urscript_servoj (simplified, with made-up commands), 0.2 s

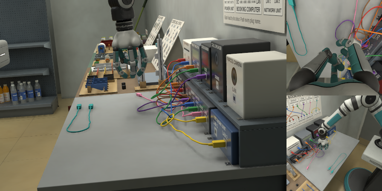R joints -30 37 99 -3 41 76, 555 276 141, 6 0 -100, 72 -69 4, 40, tips 0 28 100, 21 -7 147, 16 23 147, -16 23 147, -21 -7 147. Torso joints 710. Base. Camera 547 -1089 379, 3 97 -23, 100 -5 -7
servoj([-0.5207, 0.6441, 1.7262, -0.0471, 0.7231, 1.3214])
rq_move(190)
set_thumb([0.000, 0.028, 0.100])
set_index([0.021, -0.007, 0.147])
set_middle([0.016, 0.023, 0.147])
set_ring([-0.016, 0.023, 0.147])
set_little([-0.021, -0.007, 0.147])
set_torso([0.710])
set_base([0.000, 0.000, 0.0000])

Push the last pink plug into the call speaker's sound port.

servoj([-0.5109, 0.6450, 1.7465, 0.0042, 0.7441, 1.6143])
rq_move(191)
set_middle([0.017, 0.023, 0.148])
set_ring([-0.016, 0.022, 0.148])
set_base([0.000, 0.000, 0.0001])
